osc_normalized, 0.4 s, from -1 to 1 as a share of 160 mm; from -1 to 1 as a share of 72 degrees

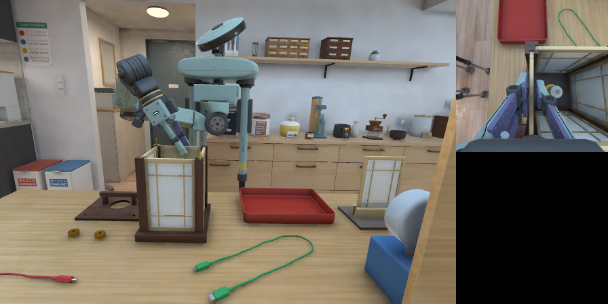R 686 -15 1004, -6 50 -86, 99 12 0, 12. Base. Camera 1322 183 1159, -97 -10 -24, -11 99 3

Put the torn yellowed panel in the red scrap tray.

[0.000, 0.000, 0.000, 0.000, 0.000, 0.000, 1.00, 0.000, 0.000, 0.000]
